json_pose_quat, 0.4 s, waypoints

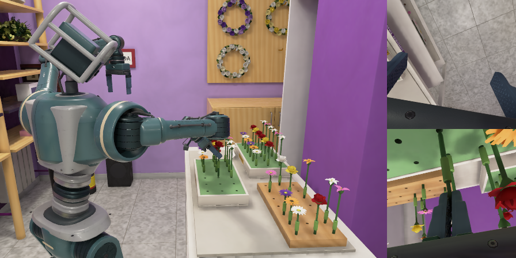R 572 -248 174, 41 -58 -70, 81 58 -1, 4. L 374 164 465, 0 0 -100, 0 100 0, 110. Base. Camera -521 -838 639, 80 54 -26, 55 -83 0
{"right": {"position": [0.572, -0.248, 0.174], "rotation": [0.341, 0.421, 0.821, -0.180], "gripper": 0.004}, "left": {"position": [0.374, 0.164, 0.465], "rotation": [0.000, 0.000, 1.000, 0.000], "gripper": 0.110}, "base": [0.000, 0.000, 0.000]}

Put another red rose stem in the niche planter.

{"right": {"position": [0.571, -0.249, 0.138], "rotation": [0.342, 0.420, 0.821, -0.180], "gripper": 0.000}}
